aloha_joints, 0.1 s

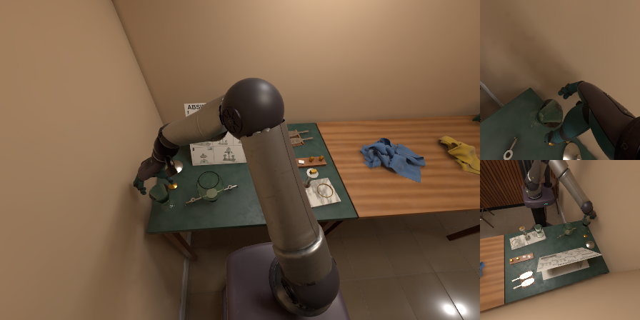R joints -28 41 17 90 36 41 -92, 396 422 172, 0 -1 -100, -26 96 0, 86, tips 15 -4 124, 24 98 126, 6 97 126, -9 40 66, -21 39 59. Torso joints 778. Base. Camera 17 150 796, 61 -5 -79, -8 -100 0
[-0.490, 0.709, 0.288, 1.568, 0.633, 0.710, -1.603, 0.90, 0.015, -0.004, 0.124, 0.024, 0.098, 0.126, 0.006, 0.097, 0.126, -0.009, 0.040, 0.066, -0.021, 0.039, 0.059, 0.778, 0.000, 0.000, 0.000]

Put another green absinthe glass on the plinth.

[-0.506, 0.750, 0.289, 1.548, 0.642, 0.680, -1.615, 0.90, 0.015, -0.004, 0.124, 0.024, 0.098, 0.126, 0.006, 0.097, 0.126, -0.010, 0.040, 0.066, -0.021, 0.039, 0.059, 0.778, 0.000, 0.000, 0.000]
